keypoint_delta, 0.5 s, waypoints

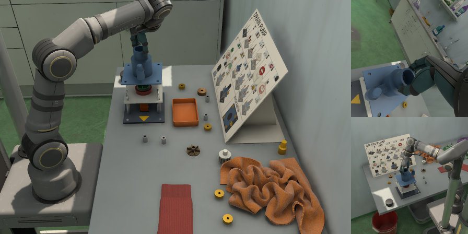R -118 586 1051, 0 100 0, -52 0 85, 41, tips 12 12 104, 18 66 105, 3 65 105. Base. Camera 809, -1 63 77, 100 1 0

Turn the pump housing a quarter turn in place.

R500512500493501513507501487t501517497i499489498m500493499 B500500500
